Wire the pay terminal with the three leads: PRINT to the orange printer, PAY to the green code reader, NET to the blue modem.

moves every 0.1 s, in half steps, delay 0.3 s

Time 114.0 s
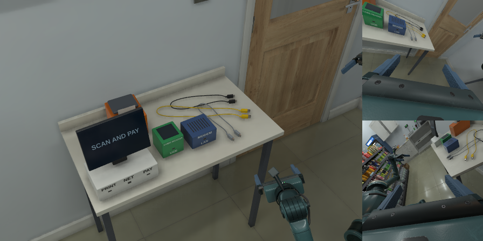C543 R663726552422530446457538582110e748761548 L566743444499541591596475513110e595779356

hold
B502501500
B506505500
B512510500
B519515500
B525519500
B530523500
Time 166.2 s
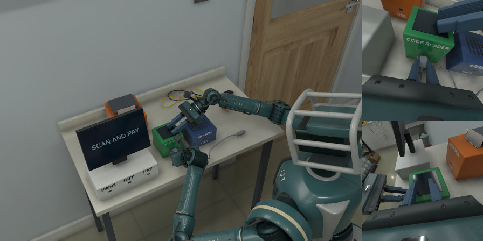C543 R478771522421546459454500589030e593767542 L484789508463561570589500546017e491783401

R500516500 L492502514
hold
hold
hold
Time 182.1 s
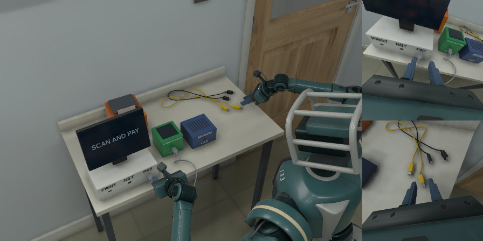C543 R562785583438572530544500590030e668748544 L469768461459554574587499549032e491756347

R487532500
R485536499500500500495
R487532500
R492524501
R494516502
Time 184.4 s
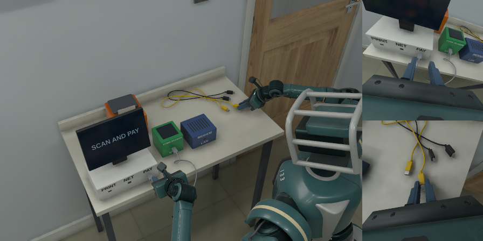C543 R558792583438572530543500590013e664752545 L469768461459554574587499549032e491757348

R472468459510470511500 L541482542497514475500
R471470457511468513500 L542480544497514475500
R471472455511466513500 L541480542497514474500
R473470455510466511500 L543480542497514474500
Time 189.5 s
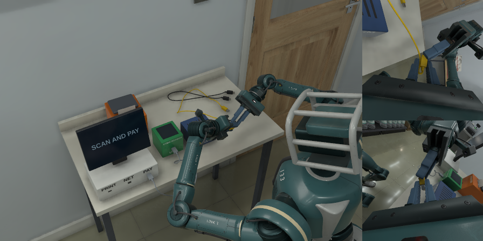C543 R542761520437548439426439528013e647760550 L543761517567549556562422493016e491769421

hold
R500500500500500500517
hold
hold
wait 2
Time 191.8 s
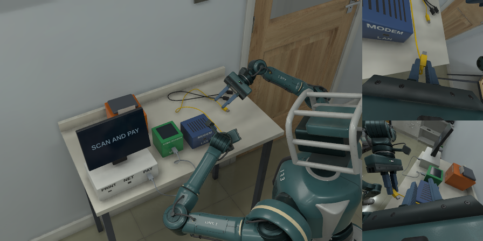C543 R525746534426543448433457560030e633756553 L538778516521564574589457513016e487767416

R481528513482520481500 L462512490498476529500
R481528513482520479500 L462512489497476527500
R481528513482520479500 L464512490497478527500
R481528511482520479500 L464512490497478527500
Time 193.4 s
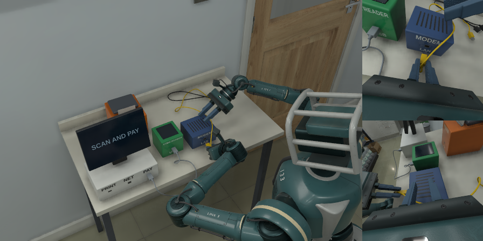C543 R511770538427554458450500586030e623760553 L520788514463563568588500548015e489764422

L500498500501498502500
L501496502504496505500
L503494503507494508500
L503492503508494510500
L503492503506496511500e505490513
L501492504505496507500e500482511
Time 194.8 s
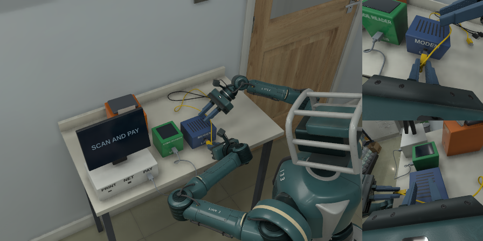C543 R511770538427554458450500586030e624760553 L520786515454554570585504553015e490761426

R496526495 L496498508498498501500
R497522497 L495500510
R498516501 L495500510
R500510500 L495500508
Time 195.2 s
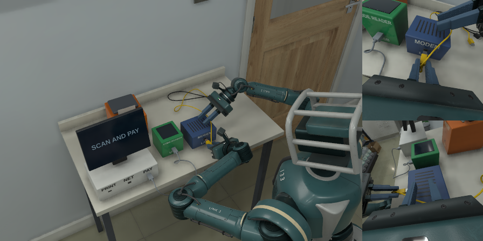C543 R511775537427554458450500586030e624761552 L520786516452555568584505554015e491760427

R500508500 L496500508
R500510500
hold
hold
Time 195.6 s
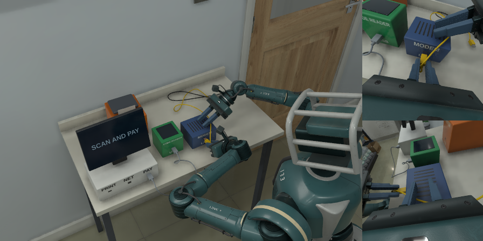C543 R510776537427553458450500586030e624762552 L519786518452555568584505554015e491760428

R500512500
R500514500 L497500503
R502516499 L496500506
R502518499 L493500511
L490500514
R502518499 L491500516500500500500
L491500516
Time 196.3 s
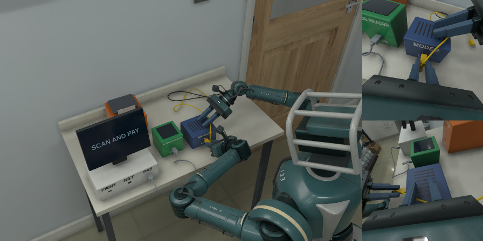C543 R510776537426553457450500586030e624763552 L519786518452555568584505554015e491760428

R500518500 L490500514
L492500512
hold
hold
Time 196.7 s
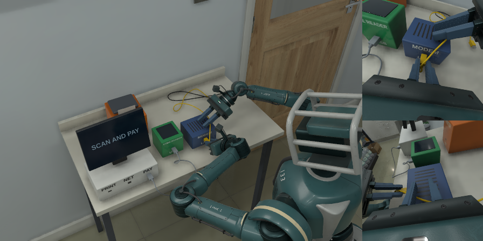C543 R511776537426552457450500586030e624763552 L518786520452556568584506554015e492760429

hold
R501516502 L494500507
R499514503 L494500502
R500512504 L497500499
L499500498
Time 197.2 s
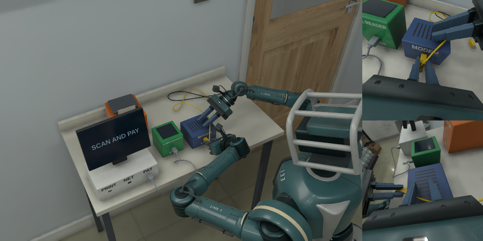C543 R511776537426553457450500586030e624763552 L518786520453556568584506554015e492760429

L499500498
R501510502
L499500496
hold
hold
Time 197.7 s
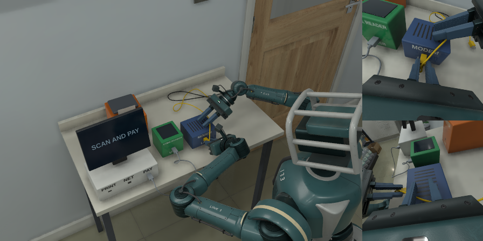C543 R510776537427553457450500586030e624763552 L518786520453555569584505554015e492760428

L500500496498498501515
hold
hold
hold
R500506500 L502498499
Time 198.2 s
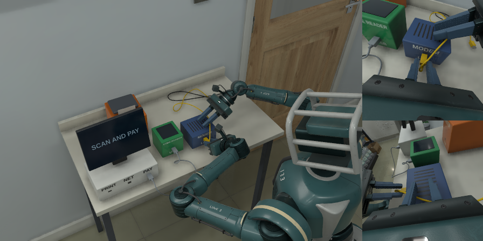C543 R510776537427553457450500586030e624763552 L518786520452556568584506554029e492760428

R503498501 L506490493
R506482504500500500500 L513476482
R512460508 L519462470502502499500
R519450512 L523446457e488468492
R527450516500502500500 L524436450500502500500e487434494
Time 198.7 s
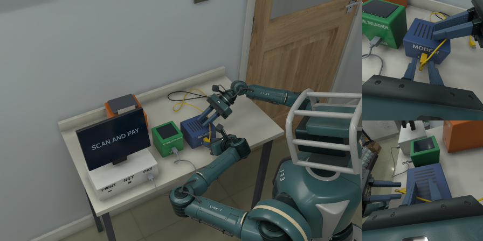C543 R511776537427554457450500586030e624762552 L519785519452556568584506554030e491759428

R532462522500508500500e532476505 L523438457497506499500e488436490
R534480528502516499500 L517448472494512496500e487460483
R533498531501524497500 L513462489493520494504e487476477
R533512532502532495500 L510476503493524492500e487488475
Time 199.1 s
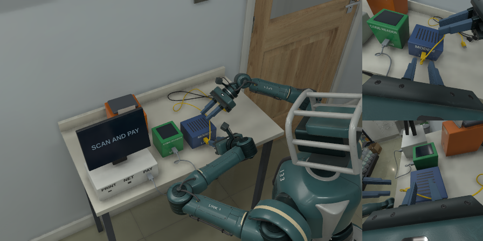C543 R515766541426553459451500587030e629758553 L524772509454555569585505553030e489749426

R534518534502536495500 L508482510492528490497
R533522537503538497500 L507484512492528490500
R533520537503538497500 L506480511493528492500
R537522536502536495500 L508480510493530492500
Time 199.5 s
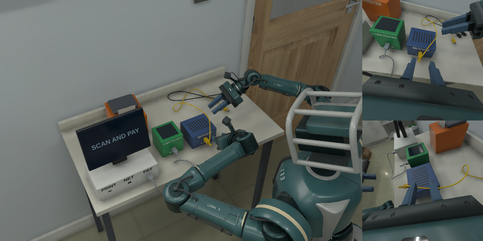C543 R523766547421556475469499595030e640754553 L527765508468561572592503539033e486745421

R537520536502536495500 L508482510493528492500
R534516534501538497500 L505484509495526491500
R532512535501538497500 L503486508497524491500
R530510534499538498500 L502488506499522492500
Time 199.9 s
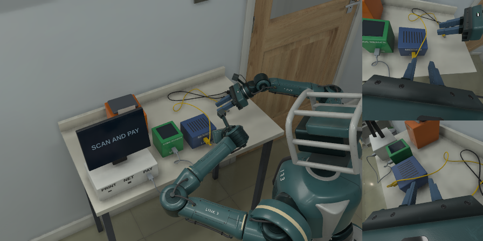C543 R530770555419558499497498600030e650752551 L528761510488567573598498518031e484744417

R529508532498538501500 L501490504500520494500
R531506531498536501500 L501490504500518494500
R531506531498536501500 L500490504500518494500
R531506531498538501500 L500490504502518493500
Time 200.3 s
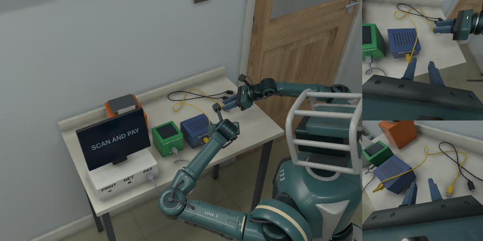C543 R537773562422559521525497597030e655751549 L529758511504569572600493501031e483746415

R531506531498538501500 L500490504501518491500
R530506529497538499500 L501490504499518492500
R528510530497536499500 L501490504500518494500
R521516528498530501500 L501492502500516496500
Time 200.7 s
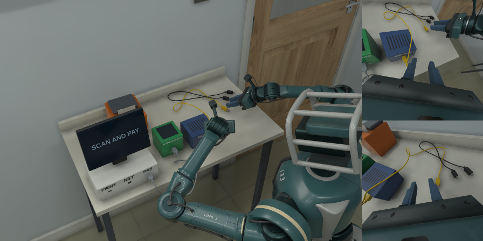C543 R544774569431559541550499586030e657751549 L529756512518568571598488487031e483747414

R512528527500522500500 L499494503500512496500
R498540524500514500500
R491542521
R490534512
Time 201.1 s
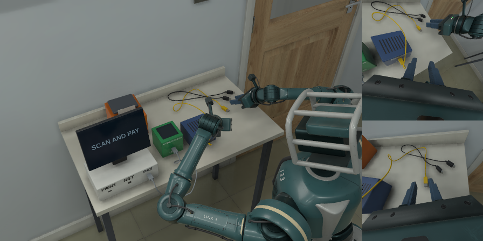C543 R549777575442560556570500572030e656753549 L529754513530567568595483475031e483749414

R494520507
R496510501
R499502503
hold
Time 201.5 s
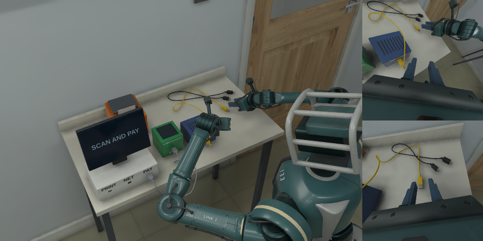C543 R548785579445560558573500569030e653755549 L529754513531567568595482474031e483749414

hold
hold
R494508500500502500500
R487518500500504500503
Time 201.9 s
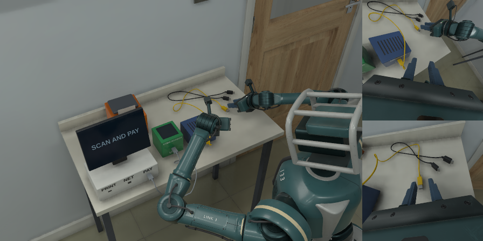C543 R547785579445560558572500569030e653755550 L529754513531567568595483474031e483749414

R482528502500504500500e474510505 L500500500
R478532504500504500494
R482528504 L500500500500502500500
R489526504 L500500500
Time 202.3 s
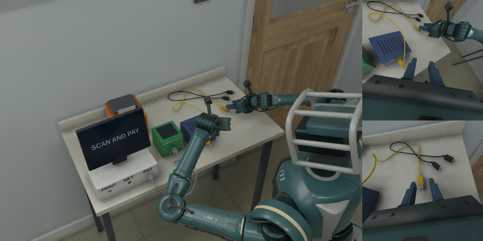C543 R545789580446560559574500567033e650757550 L529754513531567568595483474031e483749414

R493518505
R496512501
hold
hold
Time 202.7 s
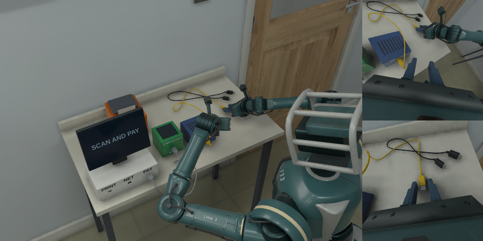C543 R542794581447560560575500566027e647760551 L529754513531567567595483473031e483749414

R501500502500502500473
hold
hold
hold
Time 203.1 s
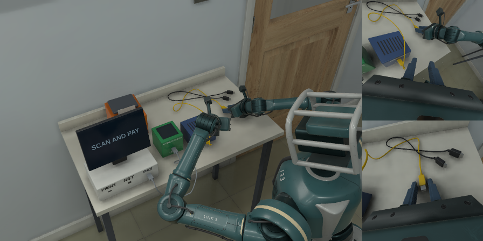C543 R542795581447560560575500566023e647760551 L529754513531567567595483473031e483749414

hold
hold
R500486500
R499474498500498500500
R504462494499494498500 L500498500
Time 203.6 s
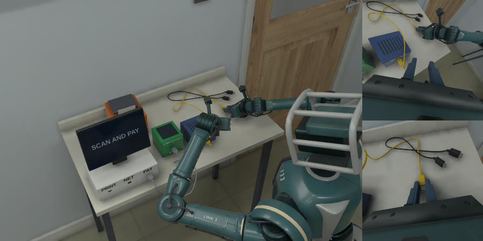C543 R542795581447560560575500566015e647760551 L529754513531567567595483473031e483749414

R508462486496486495500 L502496499
R511470477495476493500 L502492499500502500500
R515484471495470491500 L502490499502504499500
R518492468492466490500 L502490499502504499500
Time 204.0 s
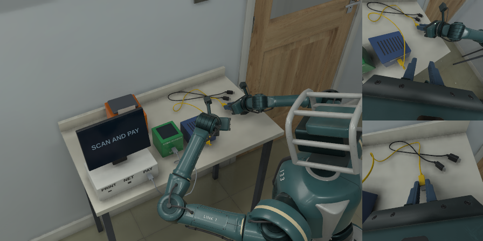C543 R543788580445561557572500570015e648757551 L529754513531567567595482473031e483749414

R519496465492464490500 L501490497501504502500
R519496465492464490500 L502490499501504502500
R520494463492464490500 L502490499502504499500
R520494463492464490500 L502490499502504499500
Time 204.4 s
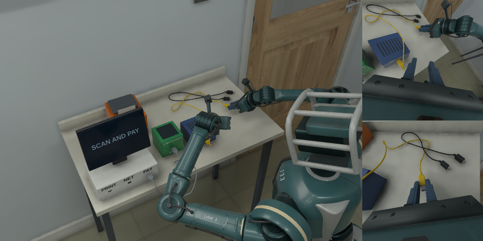C543 R547785573438568539553499585015e656752549 L529751513533566567594483470031e483748415

R521496465492464490500 L502490499
R522496466492464490500 L502490499500504500500
R521494465492464490500 L502490499
R523494464494464489500 L502490499502504499500
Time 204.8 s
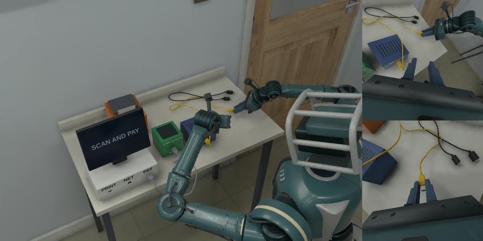C543 R551784565435574518529501596015e661749547 L530749513535566567593483468031e483747415

R525494463494464489500 L504490499503504501500
R523492457492464490500 L502490499503504501500
R522488449491464493500 L502490499502506499500
R520480433490464495500 L499492498504508499500
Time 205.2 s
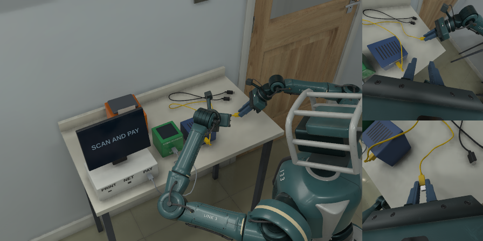C543 R556783557439579498502505600015e663748546 L530747512537565566592484465031e483747415

R520472416490464495500 L497494499504508499500
R518468406488464496500 L497496499506508498500
R518466404487464499500 L497496499506510498500
R518464404487462499500e486496507 L497496497506510500500
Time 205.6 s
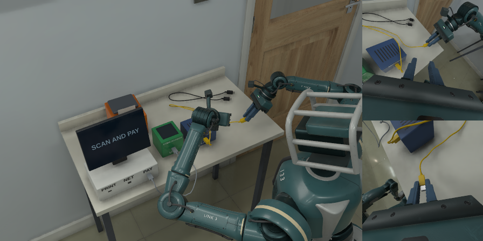C543 R561779543446581476476512596015e664747546 L530745512541563566590484460031e483747415

R512464410489464500500e476496511 L497496497506510500500
R487462437491468503500e462502518 L495502498508512497500
R461462470492470512500 L491508499509514497500
R432460502492474518500 L487514500509516497500
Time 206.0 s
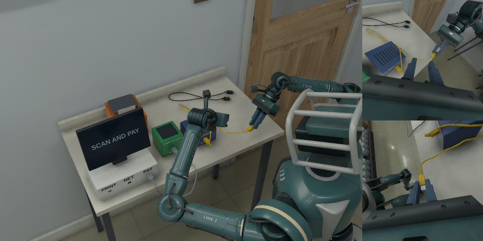C543 R564771523456578456452521585015e661747547 L530744512546560565587485452031e483750415

R415460523494476524500 L489516500511518496500
R415462529496480523500 L492518503511516496500
R427468527497484520500 L499522509509514497500
R452478520499490513500 L514526520506510498500
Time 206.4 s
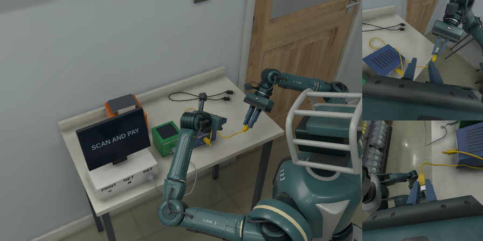C543 R551762521458570443433518572015e645749552 L527747512555554564580487442031e484756414

R476488511498496507500 L528528528
L527522526
R498500501 L518516519
L507508508500500500500
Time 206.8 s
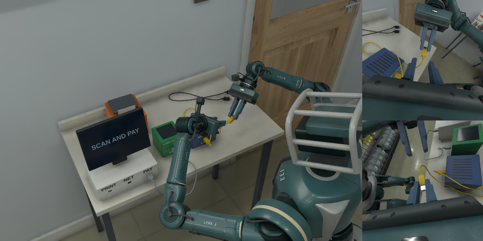C543 R540757526456565438425512565015e633751554 L530752515561550562575488435031e486761416

L503502503
hold
hold
hold
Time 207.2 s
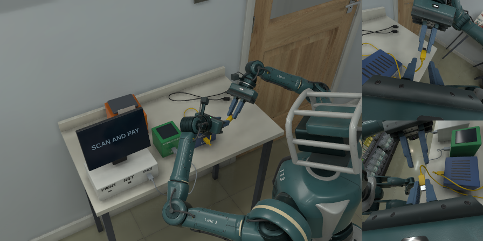C543 R540757526456565438425512566015e633751554 L532754518561550562575488435031e487762418

L507504506
L513510512
L520516520
L522518524
L520516520
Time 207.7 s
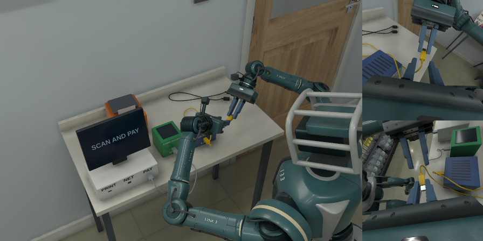C543 R540757526456565438426512566015e633751554 L534755519561550562575488435031e488762420

L514512516
L510508511
L507506508
hold
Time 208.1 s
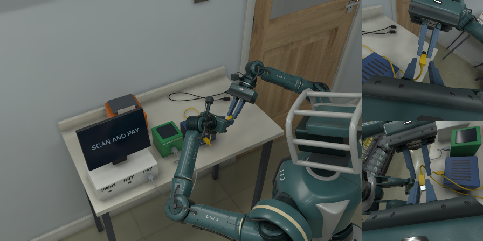C543 R540757526456565438426512566015e633751554 L538759524561550562575488435031e490763423

hold
L500500500500500500469
hold
hold
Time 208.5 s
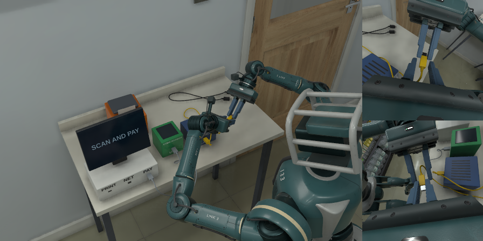C543 R540757526456565438426512566015e633751554 L539759525561550562575488435031e490763424

hold
hold
hold
R500500500500500500515
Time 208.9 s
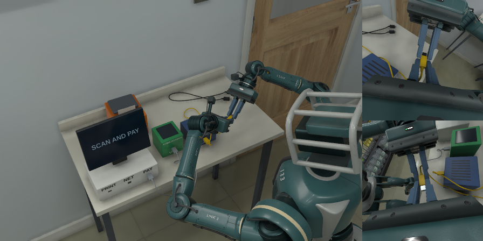C543 R540757526456565438426512566015e633751554 L539759525561550561575488435015e490763424

hold
hold
hold
R504494505
R509484514
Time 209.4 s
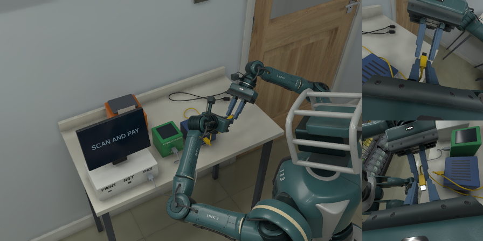C543 R540757526456565438426512566030e633751554 L539759525561550561575488435015e490763424

R519472529 L498500494500498500500
R525462544500504500500 L493502488500496500500
R521464552503510501500 L484508468503488501500
R510474550503518503500 L468516443503480503500
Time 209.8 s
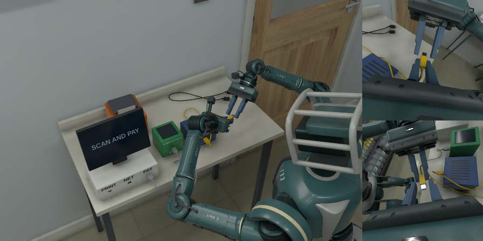C543 R541755528456565438426512566030e634750554 L539759524561550562575488435015e490763424

R498484546503524503500 L459520424505474502500
R490490547503530503500 L454522415505470502500
R488494547504530505500 L451524409506468504500
R490496547504530505500 L449524408506468504500
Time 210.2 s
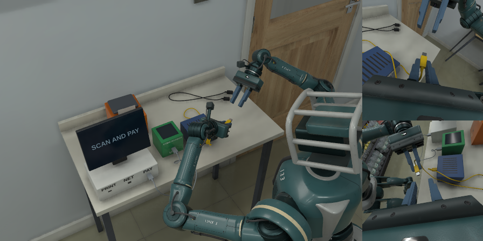C543 R545748538449565444432510573030e638747554 L534762516553550569582491444015e485766409

R491496546503530503500 L448524411506468504500
R492498548503532503500 L445524414503466503500
R499502554503532503500 L435522422501466502500
R507512559503532501500 L421518436499468503500
